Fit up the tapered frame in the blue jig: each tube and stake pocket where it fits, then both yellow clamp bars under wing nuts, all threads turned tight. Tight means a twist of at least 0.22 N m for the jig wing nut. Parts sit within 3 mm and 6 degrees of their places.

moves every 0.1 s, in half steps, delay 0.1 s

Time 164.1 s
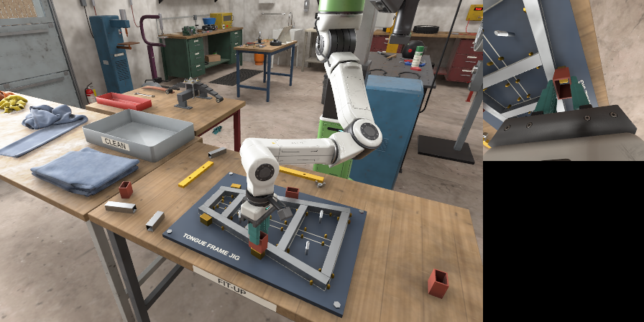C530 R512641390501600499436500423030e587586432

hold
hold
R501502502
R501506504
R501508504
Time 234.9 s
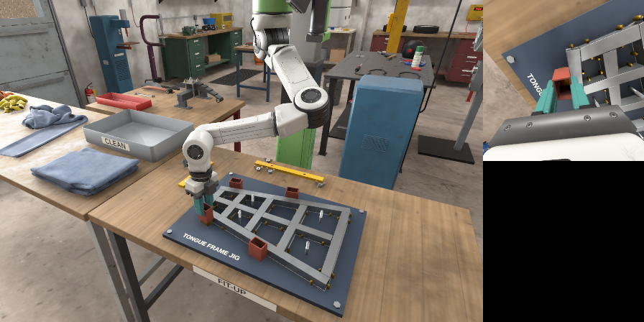C530 R471647426501600500565500576030e552566443

R502518501
R500512500
R499504502
R499500502
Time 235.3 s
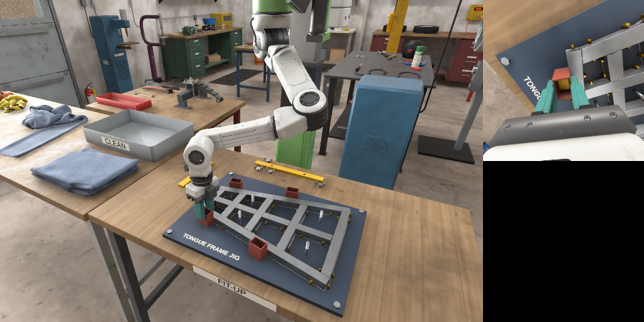C530 R471651426501600500565500576030e552568443

hold
hold
hold
R500500500500500500516
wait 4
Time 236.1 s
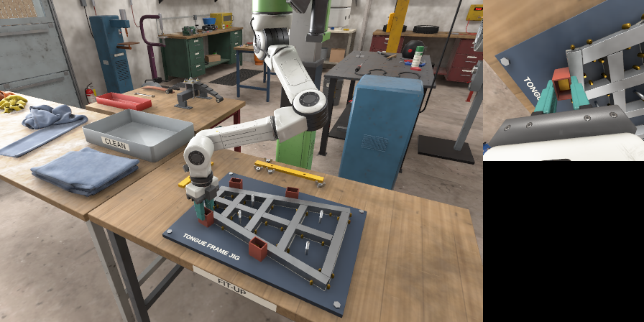C530 R471651426500600500565500576032e552568443

hold
hold
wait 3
R500486500
R499472504
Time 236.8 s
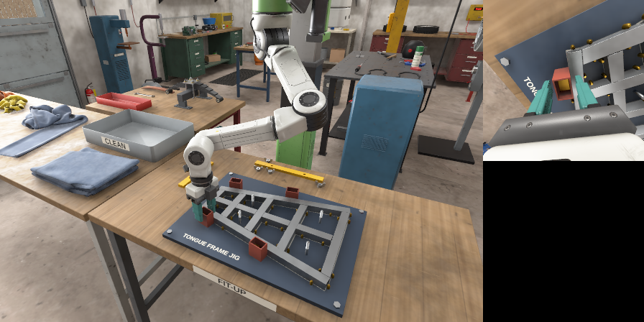C530 R471651426500600500565500576046e551568443

R497454518500508500500
R494448536500518500500
R488456555500528500500
R486476569500534500500
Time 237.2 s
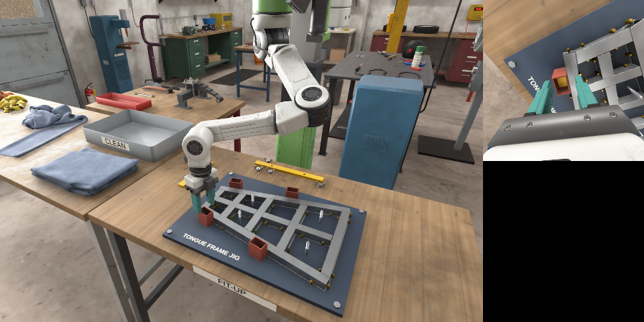C530 R470643430500600500569500572046e553563442

R484490577500538500500e490498497
R483496578502540501500e484502497
R483498578502540501500e476504497
R483500578500540500500e474502495
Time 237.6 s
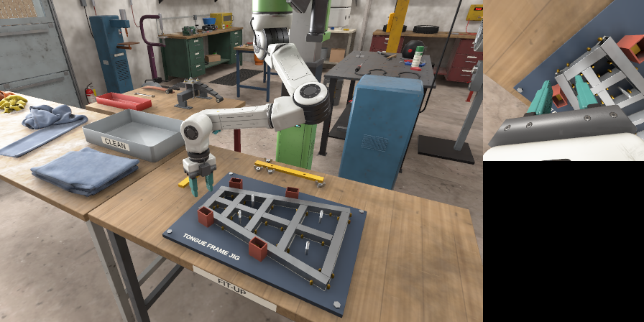C530 R467639445500600500585500552046e551562441

R483500578500538500500e468504495
R483500578500538500500e466502494
R483500578501540498500e462504495
R484500577501540498500
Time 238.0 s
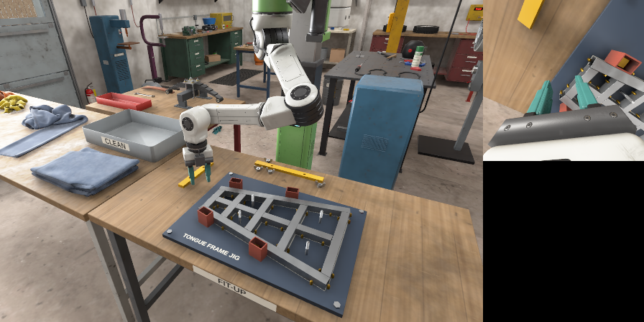C530 R464639461500600500596500526046e545562440

R484500577502538501500
R483500578502538501500
R483498578500540500500
R483500578500540500500
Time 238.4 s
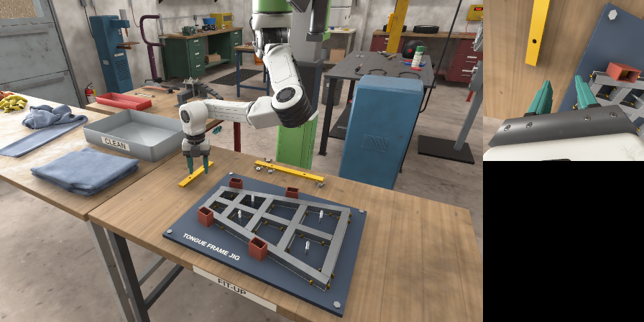C530 R460640477500600500600500498046e535563439

R484500577500538500500
R484502577500538500500
R485504575500536500500
R487510567500534500500e442518514
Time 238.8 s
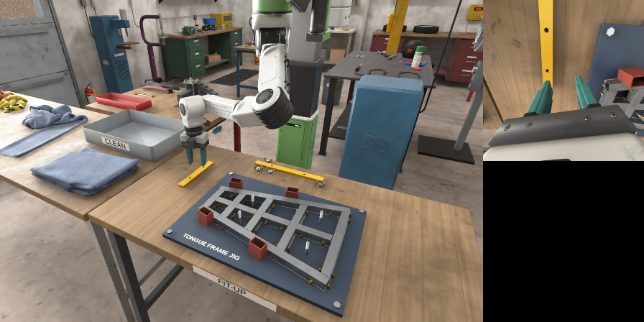C530 R457640493500600500596500470046e522564440

R489518553500526500500
R491522537502518501500
R496518520502510501500
R500510508
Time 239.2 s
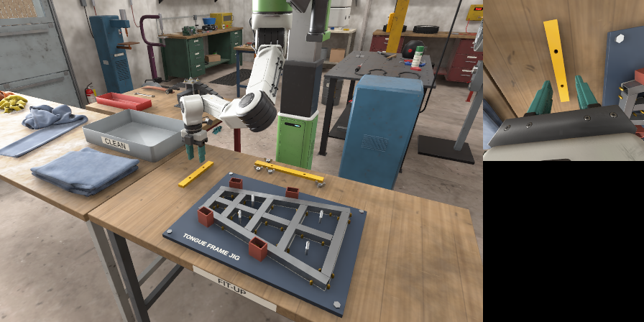C530 R454643504500600500588500452046e512568443

R499504502
hold
hold
hold
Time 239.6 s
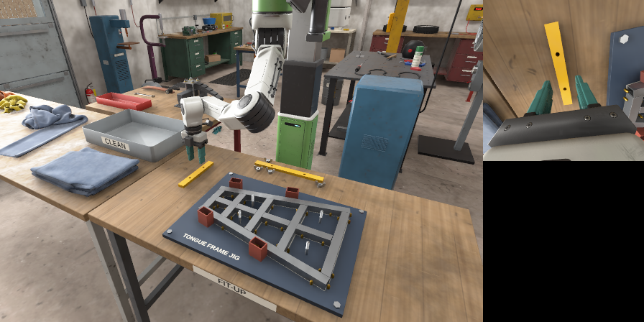C530 R454645505500600500587500451046e511569443

R498508501
R496518501
R493536502
R493548502
R495554503
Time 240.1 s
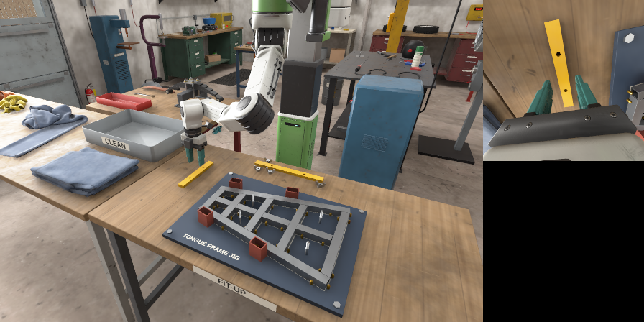C530 R453648505500600500587500451046e510571444

R498552501500502500500
R498542499
R500532500e504520509
R500518500
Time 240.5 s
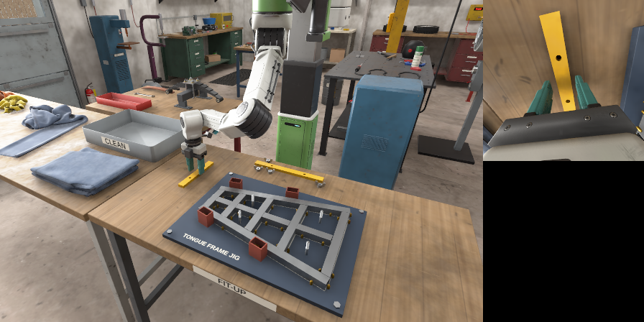C530 R452659505500600500587500450046e510575447

R500508500
hold
hold
hold
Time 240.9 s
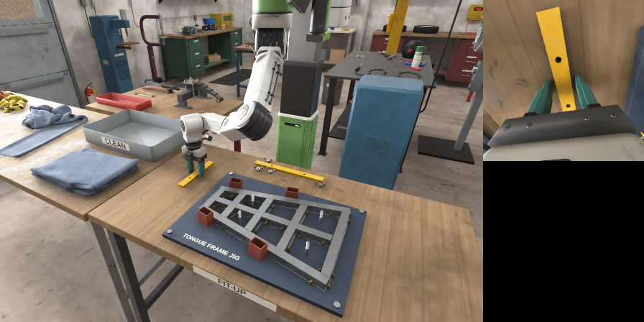C530 R452662505500600500587500450046e510577447

R500498500500500500460
R500498500500500500460
R500500500500500500460
hold
R502500501500500500460
hold
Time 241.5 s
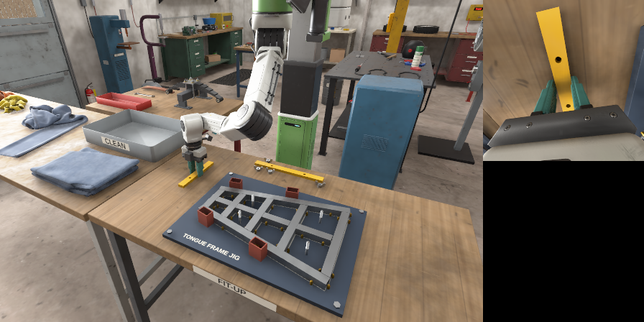C530 R453662505500600500587500450028e510577447

R499498502
hold
R499492502
R500482500
R501458498
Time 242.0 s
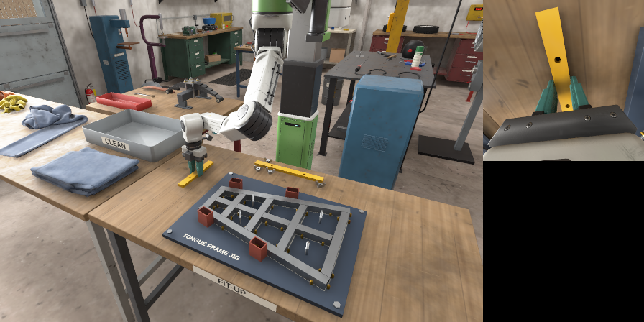C530 R453661506500600500587500450028e510577447

R503432497
R510412486
R524408467e536446469
R538422447e564444466
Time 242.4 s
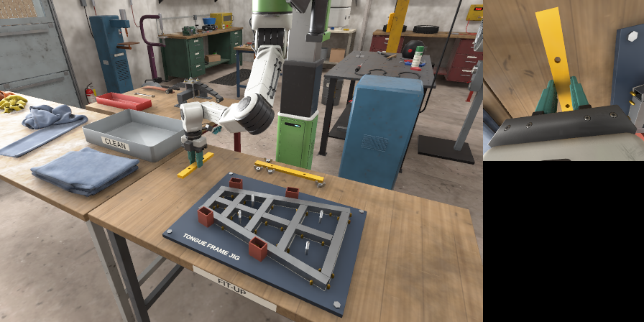C530 R454647503500600500587500450028e511570444

R552446430e582442470
R561470420e595442475
R564486415498498499500
R564494415
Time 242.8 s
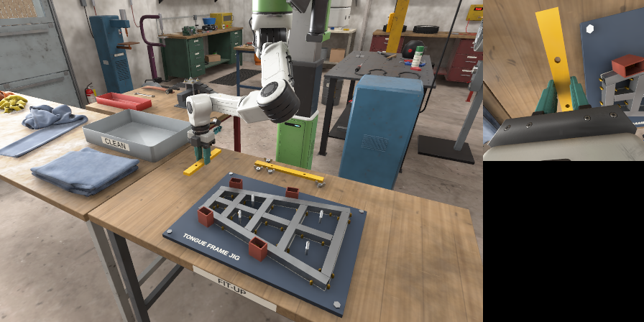C530 R465638489500600500587500450028e527559437

R564496415
R566498415
R566496415
R564496415500498500500e598472522
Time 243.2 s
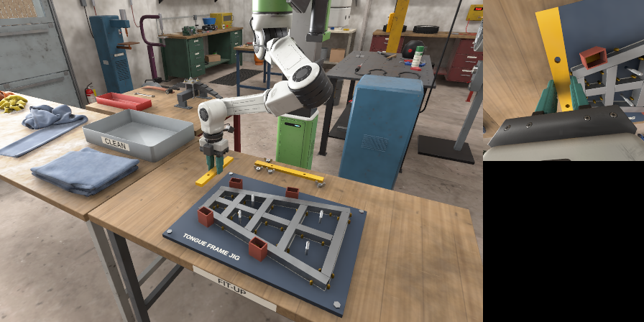C530 R478638471500600500587500451028e548548437

R565496413e608506538
R564498415e604514543
R564498415e585514544
R561500418e570508539
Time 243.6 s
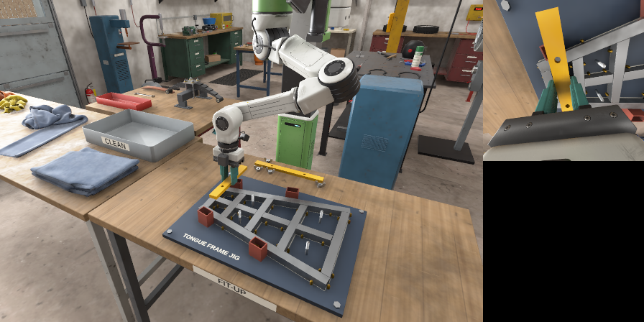C530 R492638453500600500587500451028e569546443

R558504421e553502532
R548512435e540514528
R536518454e528526525
R520516475e514526517
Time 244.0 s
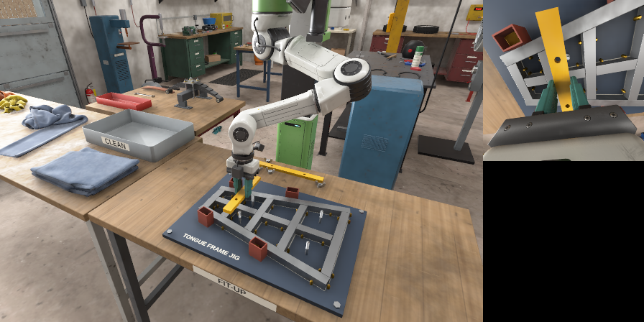C530 R503640438500600500587500451028e581548451

R508508488e503510505
R501502496
hold
hold
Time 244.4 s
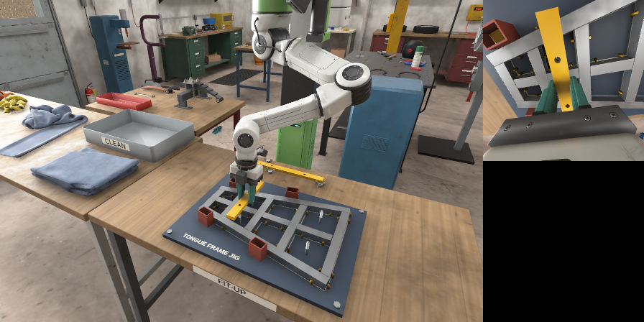C530 R505643436500600500587500451028e583552453

hold
R500502500
R500508500
R500510500
R500508500
R500508500
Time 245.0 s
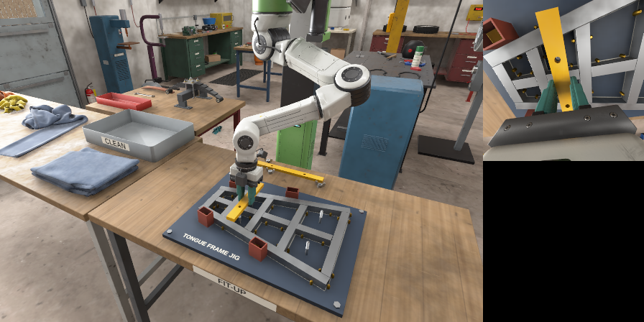C530 R505645436500600500587500452028e583553453

R500508500
R500512500
R500516500
R499520502
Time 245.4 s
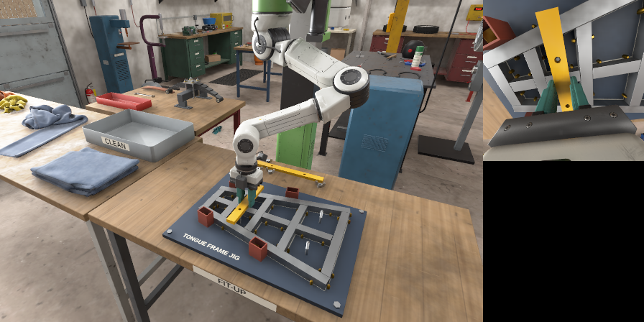C530 R505647436500600500587500452028e582555453

R499518502
R502510501
R500502500
R500498500
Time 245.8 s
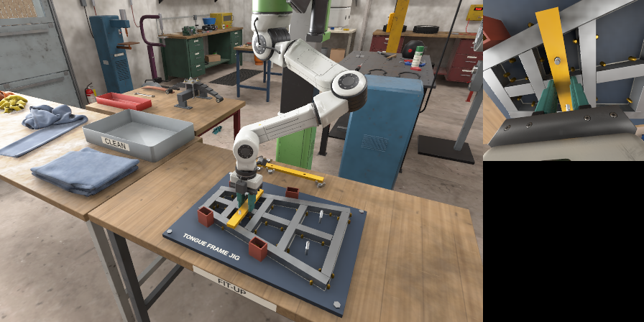C530 R505652436500600500587500451028e581557453

hold
hold
R500500500500498500516
hold
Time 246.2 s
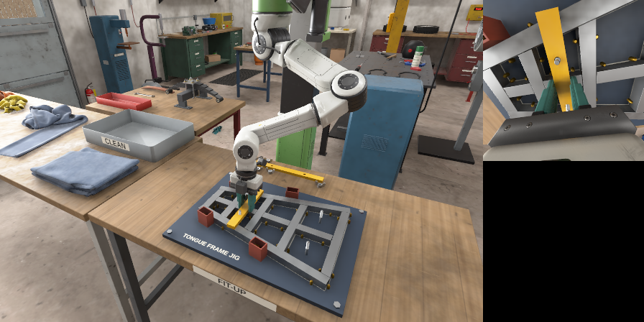C530 R505652436500600500588500452028e581557453

R500500500500500500500
hold
hold
hold
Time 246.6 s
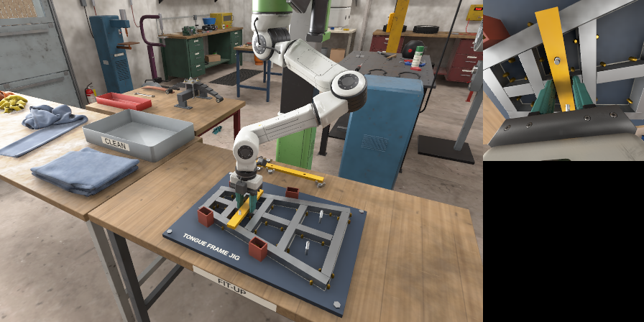C530 R505652436500600500588500452041e581557453

hold
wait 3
R500490500
R500480500
R502462501
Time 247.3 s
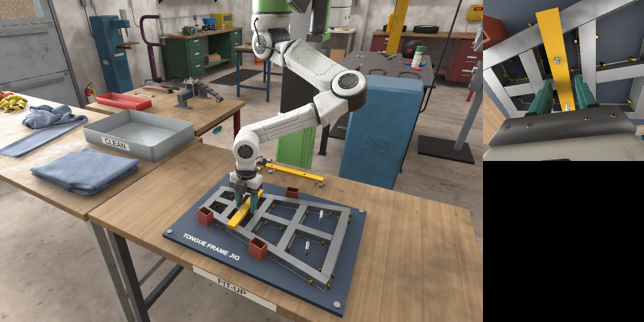C530 R505651436500600500588500452044e581557453

R501450502
R499446502e511468499
R498450499e508476500
R500464500e506480500
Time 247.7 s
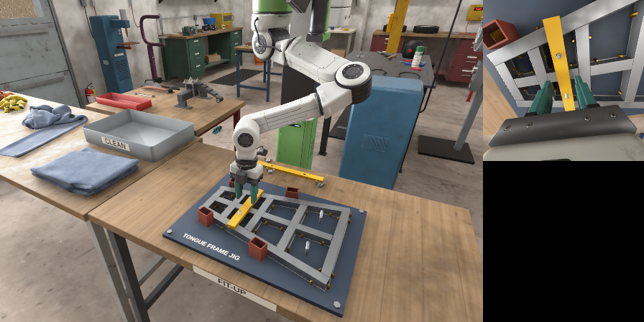C530 R505641436500600500588500452044e583551452

R500478500
R500488500
hold
hold
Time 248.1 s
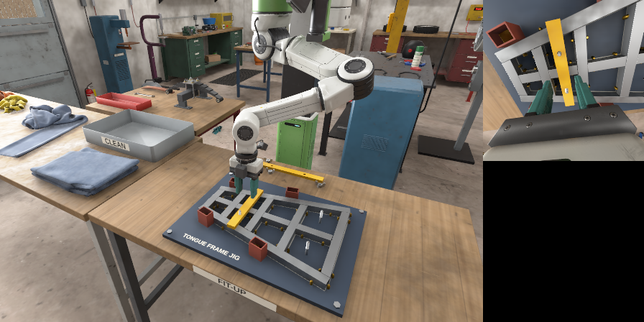C530 R505637436500600500588500452044e584548452

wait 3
R499500502e504518507
Re509530513
hold
hold
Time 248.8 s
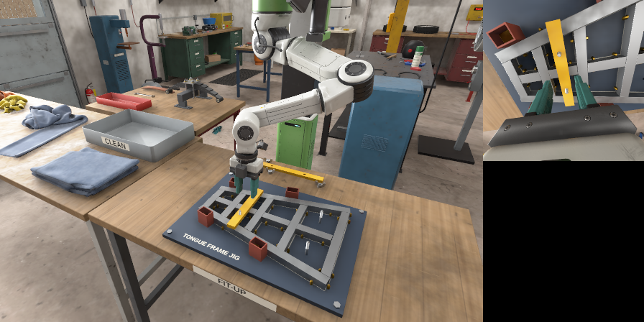C530 R505637436500600500588500452044e584551454

hold
hold
B500501500
B500505500
B500511500
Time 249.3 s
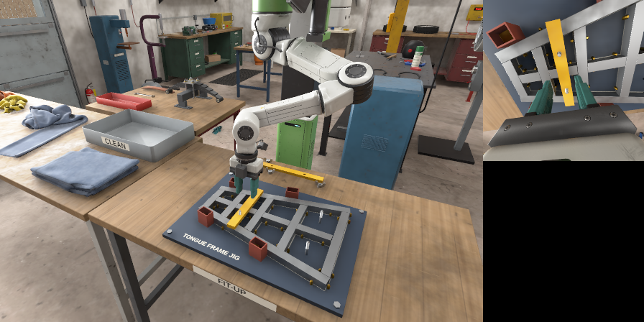C530 R505637436500600500588500452044e585551454

B500517500
B500522500
B500526499
B500531499
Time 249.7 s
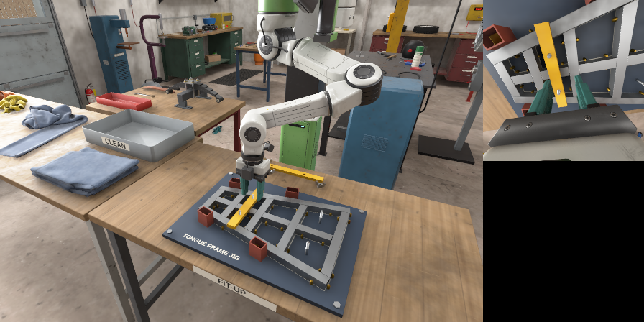C530 R511637433500600500588500452044e591551450

B499535500
B499539500
B500543500
B500547499
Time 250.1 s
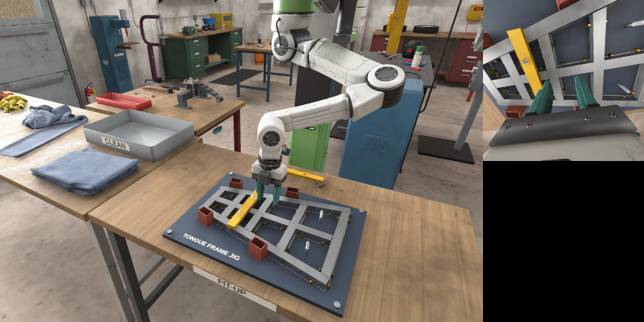C530 R522637427500600500588500452044e604551443

B500550499
B500552500
B499554500
B499555499
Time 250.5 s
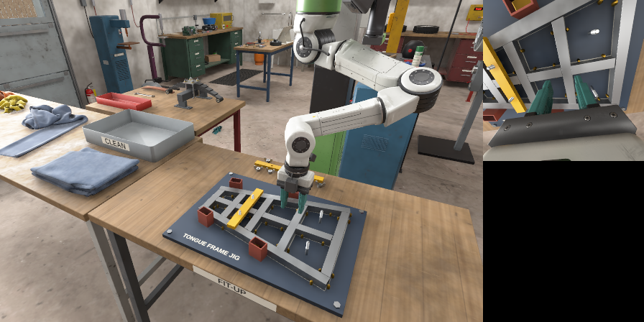C530 R542637415500600500588500452044e622551433

B500557499
B500558500
B500558500
B499557500
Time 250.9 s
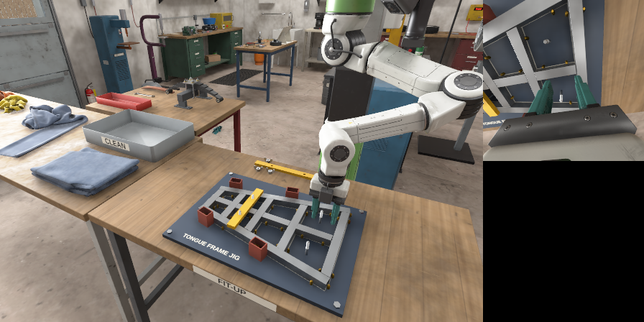C530 R564637403500600500587500451044e643551421

B499556499
B500555499
B500554500
B500552500
